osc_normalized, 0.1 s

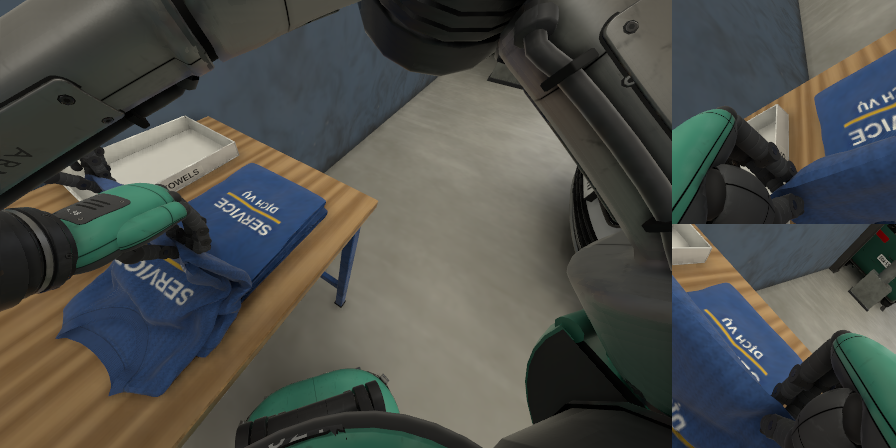R 363 127 189, 18 -10 -98, 85 -49 21, 1, tips 19 35 124, 21 53 126, 3 49 126, -13 47 122, -28 49 109. L 522 264 190, 17 -12 -98, -78 58 -21, 3, tips 14 -34 124, 22 -51 126, 3 -52 126, -13 -49 122, -28 -49 110. Base. Head -15 42. Camera 154 -22 447, 59 -19 -78, -26 -97 4

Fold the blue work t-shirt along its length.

[0.000, 0.000, 0.000, 0.000, 0.000, 0.000, 1.00, 0.000, 0.000, 0.000, 0.000, 0.000, 0.000, 0.000, 0.000, 0.000, 0.000, 0.000, 0.000, 0.000, 0.000, 0.000, 0.000, 0.000, 0.000, 0.000, 0.000, 0.000, 1.00, 0.000, 0.000, 0.000, 0.000, 0.000, 0.000, 0.000, 0.000, 0.000, 0.000, 0.000, 0.000, 0.000, 0.000, 0.000, 0.000, 0.000, 0.000, 0.000, 0.000]
